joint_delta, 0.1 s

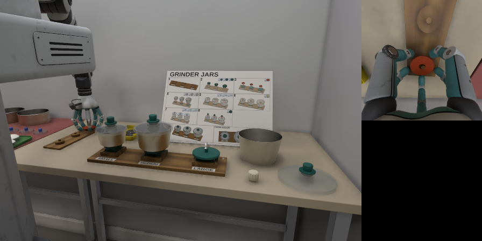R joints -26 81 50 0 49 -11, 677 303 27, 0 0 -100, 79 61 0, 64, tips 0 -40 146, 38 -12 147, 23 33 147, -23 32 147, -38 -12 147. Torso joints 834. Base. Camera -237 -368 346, 93 23 -27, 24 -97 -1

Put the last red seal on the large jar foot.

R500500500500500500490t500504500i495502500m497496500r504495500l505502500 B500500500
